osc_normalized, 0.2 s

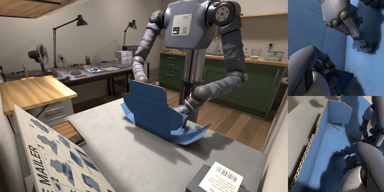R 415 91 13, 0 1 -100, 9 100 1, 70, tips 15 -11 123, 15 105 124, 6 43 75, -10 40 66, -22 39 60. L 471 215 40, 34 7 -94, -57 81 -15, 0, tips 15 -39 101, 19 -54 109, 6 -45 62, -10 -43 56, -22 -42 51. Base. Camera 931 529 440, -64 -66 -39, -72 69 0

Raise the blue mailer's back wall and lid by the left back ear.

[0.000, 0.000, 0.000, 0.000, 0.000, 0.000, -0.15, 0.000, 0.000, 0.000, 0.000, 0.000, 0.000, 0.000, 0.000, 0.000, 0.000, 0.000, 0.000, 0.000, 0.000, 0.000, 0.000, 0.000, 0.000, 0.000, 0.000, 0.000, 1.00, 0.000, 0.000, 0.000, 0.000, 0.000, 0.000, 0.000, 0.000, 0.000, 0.000, 0.000, 0.000, 0.000, 0.000, 0.000, 0.000, 0.000, 0.000]
